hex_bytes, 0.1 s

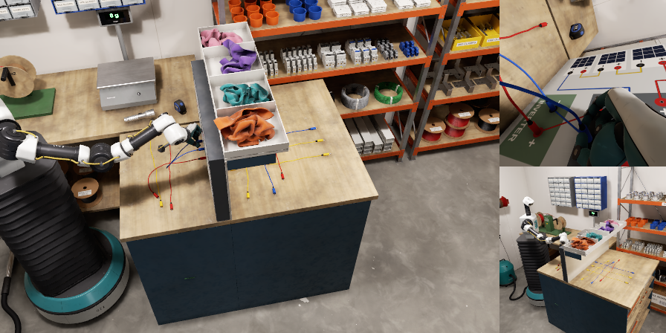R -267 1491 1528, 56 81 13, -23 0 97, 1, tips 17 35 106, 19 57 108, 6 46 62, -10 44 56, -22 42 51. Base. Camera 1691, -2 73 68, 100 3 0

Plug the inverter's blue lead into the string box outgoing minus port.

800800800800800800FFF800800800800800800800800800800800800800800800800800800
